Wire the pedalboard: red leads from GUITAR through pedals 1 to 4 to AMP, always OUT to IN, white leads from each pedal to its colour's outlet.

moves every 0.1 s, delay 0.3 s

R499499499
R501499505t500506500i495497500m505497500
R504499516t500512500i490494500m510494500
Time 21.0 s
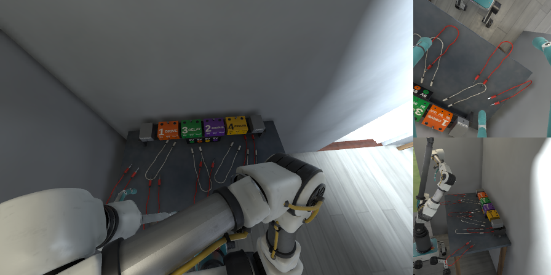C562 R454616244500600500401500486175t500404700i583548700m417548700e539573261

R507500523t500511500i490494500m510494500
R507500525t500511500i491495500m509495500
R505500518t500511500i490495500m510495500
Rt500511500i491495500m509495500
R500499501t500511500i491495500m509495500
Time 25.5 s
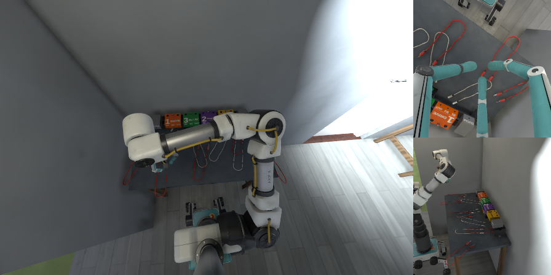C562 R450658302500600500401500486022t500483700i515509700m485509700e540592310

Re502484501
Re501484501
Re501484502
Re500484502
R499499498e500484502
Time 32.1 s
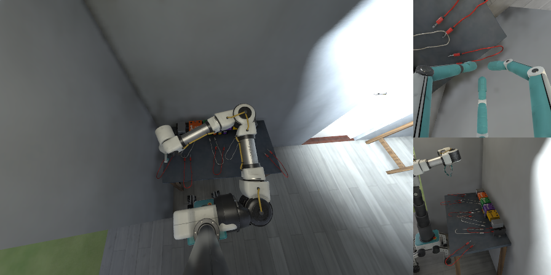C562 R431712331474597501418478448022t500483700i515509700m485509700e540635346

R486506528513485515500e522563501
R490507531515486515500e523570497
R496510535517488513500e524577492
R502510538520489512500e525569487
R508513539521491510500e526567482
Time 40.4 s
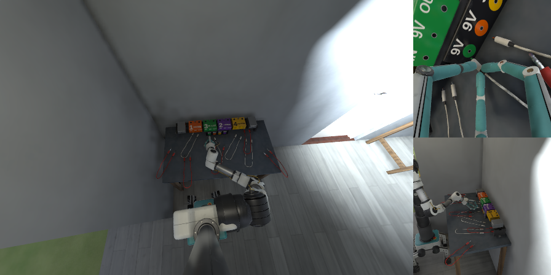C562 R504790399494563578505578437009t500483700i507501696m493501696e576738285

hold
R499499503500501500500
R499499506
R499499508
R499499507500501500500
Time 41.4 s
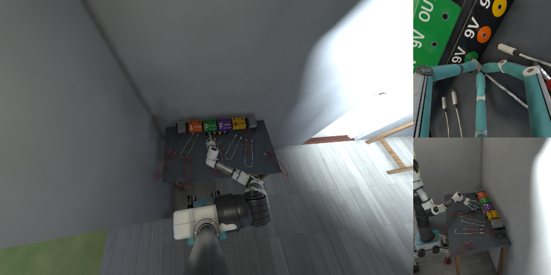C562 R504790403495563577504577437009t500483700i507502696m493502696e575738287

R500497504
R500496507
R500496509
R499496509
R499496510
R500496511
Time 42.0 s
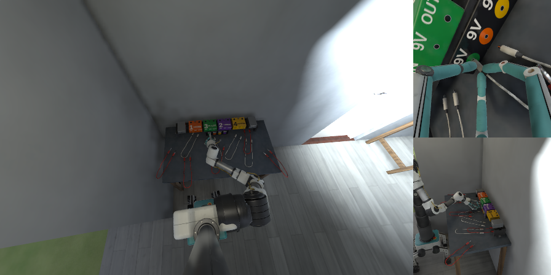C562 R504789405494564577505577436010t500483700i507505697m493505696e575737289

hold
R500496507i488493495
Rm512492495
R500497506
hold
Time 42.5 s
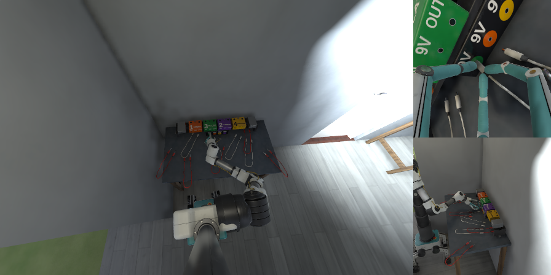C562 R504789407494564576505577436013t500483700i507507697m493507696e574737291

Ri491494497m509494497
R500498503i497498499m503498499
R500497500i501500500m499500500
R500495496i500499500m500499500
R501490491501501500500
R503484481500503500500i499499500m501499500
R506480470498505500500i502500501m498500501
R510485458496510500500i504501502m495501502e505507478
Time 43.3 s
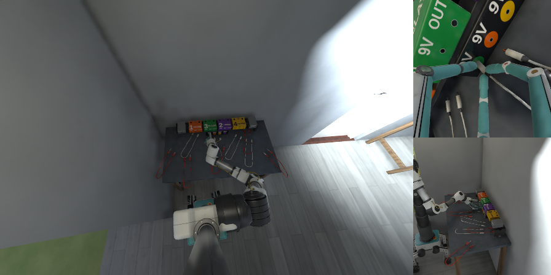C562 R504787405495564577504577436013t500483700i508507697m493507697e575737289

R514492449494514501500i505501502m495501502e501511471
R516498443493517501500m496501502
R517500444494518500500i502500501
R513507455495516499500
R509513469497512499500i501500500m499500500
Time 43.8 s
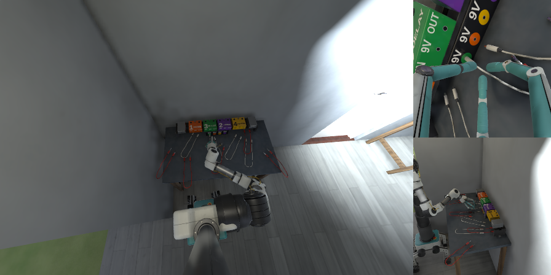C562 R510782387505569573493573432019t500483700i513508699m487508699e577740279

R504512483498507499500
hold
R500501497500501500500
hold
hold
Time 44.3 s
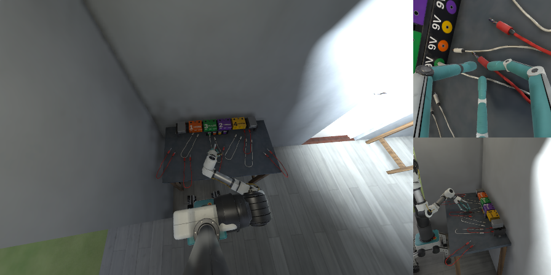C562 R515787374517572567482569430021t500483700i514508699m486509700e574743272

R502508504500497500500
R504517508500494500500
R504520508
R502516505500496500500
R500509501
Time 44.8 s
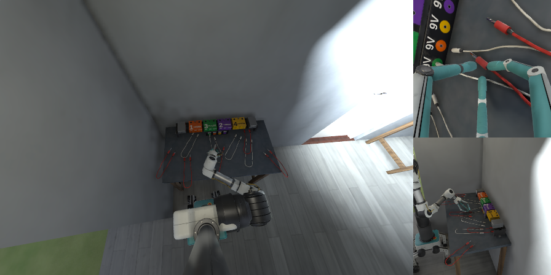C562 R516790375515572568484569430021t500483700i514508699m486509700e576743272

R500504500
hold
Ri500502501m498504502
Ri500503501
Ri499501501m513495498
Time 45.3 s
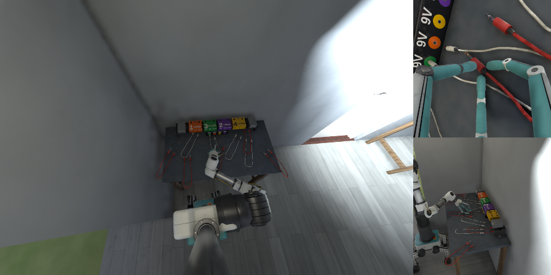C562 R516793377513572568486569429019t500483700i514506699m487506698e578742273

Ri478490492m518492494
Ri477490491
Rm515493492
Rt500502499m523494489
Ri483496493m526496488
R499499499t500503499m528500488
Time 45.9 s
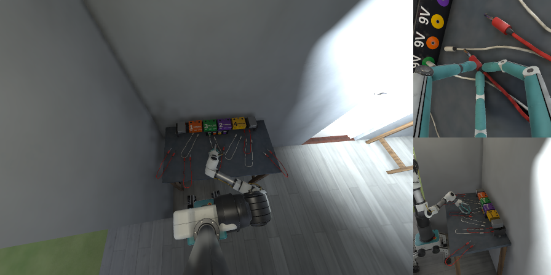C562 R516794377513572568486569429010t500481700i509501697m494498696e578742272

Rm530502488
Rt500501500m530503487
hold
Rm508495495
Rm512492493
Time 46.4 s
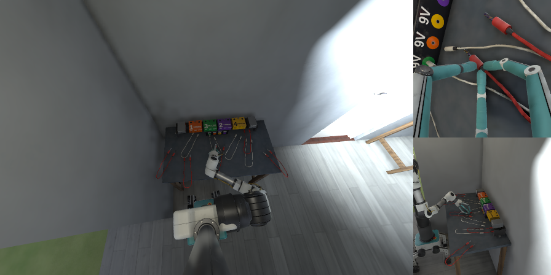C562 R516794377513572568486569429008t500483699i513503698m499501695e577742272

Rm517490489
Rt500502500m523492488
Rt500503499i482496493m526496488
Rm528501488
hold
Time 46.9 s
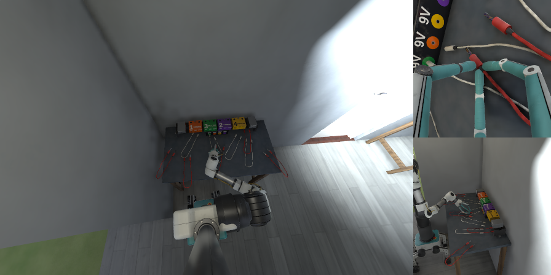C562 R516794377513572568486569429011t500482700i510501697m498494693e577742272

Rm480510511
Rm475505512
Rm475507512
Rm493506505
Rm499506503
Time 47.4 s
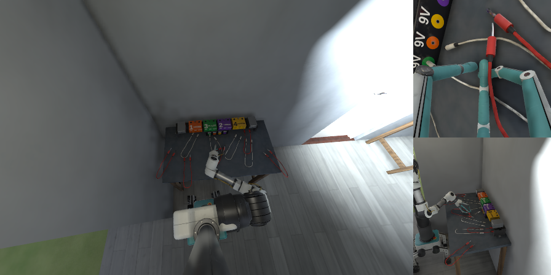C562 R516794377513572568486569429009t500484699i494503693m507492690e577742272

R499498498t500500501i520506507m481516509
R499493495t500499501i520506507m480517509
R498487492t500499500
R498482491i510502502
R498478492i504500501
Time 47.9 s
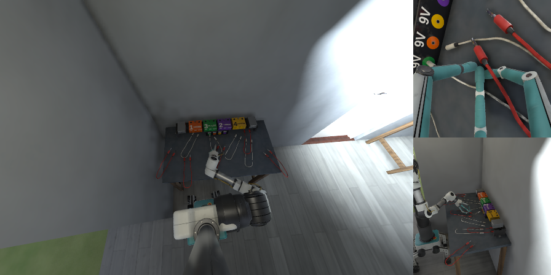C562 R516793376513572568486569429016t500483700i510508699m488507699e578742272

R499483495i501499500
R499491497
hold
Ri499500500
hold
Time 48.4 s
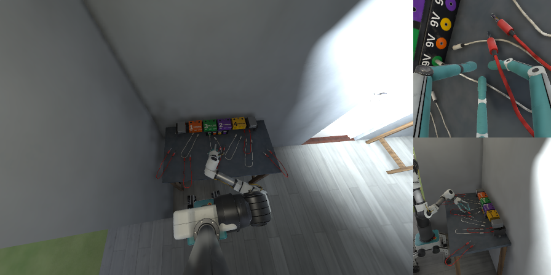C562 R516787374513572568486569429022t500483699i516509700m485509700e579742271

hold
hold
hold
hold
hold
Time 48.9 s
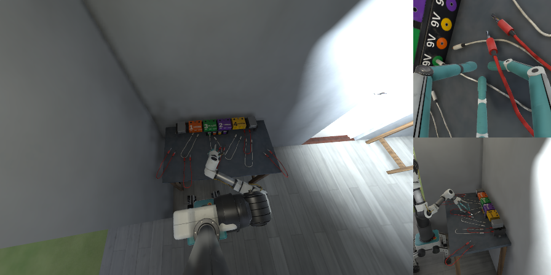C562 R516787374513572568486569429022t500483699i515509700m485509700e578742271

R499483499t500499500i501500500m499501500
R499467499
R499450499t500499500
R499444499e496498512
R500449499
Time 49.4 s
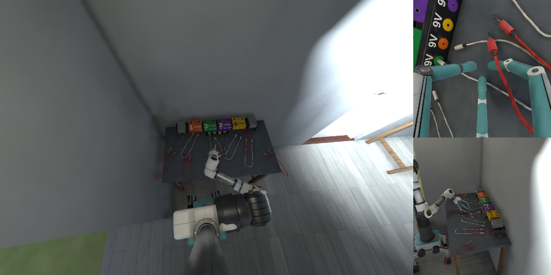C562 R516782374513572568486569429023t500482699i516509700m485509700e579741272

R499460499
R499477499
hold
hold
hold
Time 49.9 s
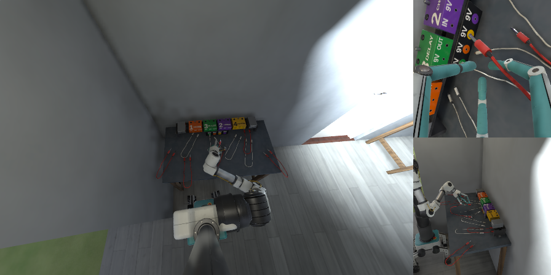C562 R515763373513572568486569429024t500482699i516509700m484509700e577741277

hold
hold
hold
hold
hold
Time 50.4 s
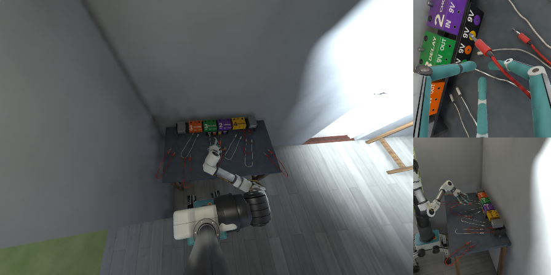C562 R516762374513572568486569429024t500482699i516509700m484509700e576741278

R494503497497499500500t500497500i503501500m497501500
R489508496493497499500t500494500i505503500m494503500
R483512496489496499500
R481514495487495499500
R480514495487495500500
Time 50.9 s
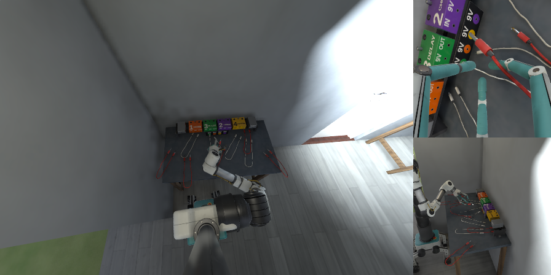C562 R514764373512574566487567427031t500478699i519511700m481511700e575741279

R481515495487495500500
R481515495487494500500
R481515495487494501500
R481515495487494501500
R481515495487495501500
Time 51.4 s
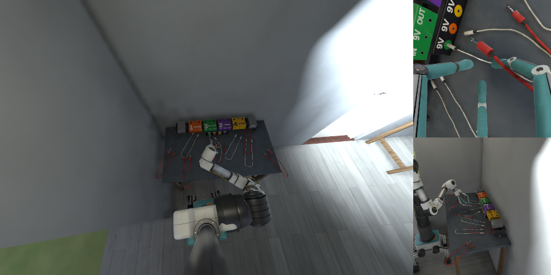C562 R506772370508586550494551414036t500476699i521512700m479512700e568742284

R481515495487494501500
R480516495487494501500e483500509
R481515495488494502500e483500508
R481516495488494502500
R484516496490495501500
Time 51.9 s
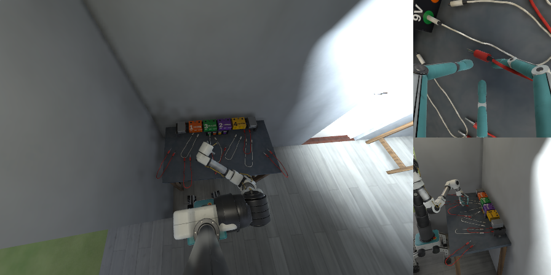C562 R497780367503595533502533405036t500476699i521512700m479512700e561741289

R488517497492496501500
R492517497
R496516498498499501500
R498515498
R499514499
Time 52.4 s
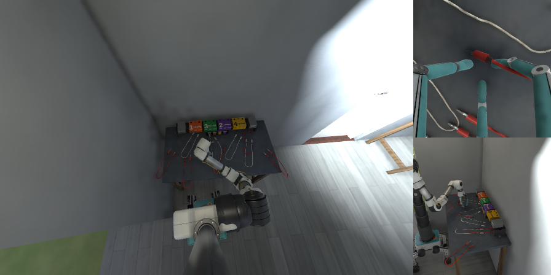C562 R491789365499598518508518402036t500476699i521512700m479512700e555741292

R499510499
hold
hold
hold
hold
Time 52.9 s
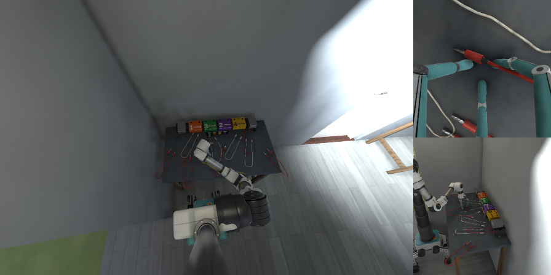C562 R490793365499598518508518402036t500476699i521512700m479512699e556741291

R503500498
R506499496
R509498495m501500500
R510497494i502501500
R510496495
R509494495
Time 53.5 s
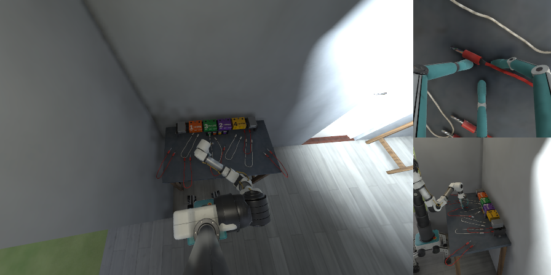C562 R492793364499598518508518402035t500476699i520512700m479512699e558741290

R507489496i499500500
R504483497i499500500e501500500
R501478498
R500476497502500500500
R500476495508500500500
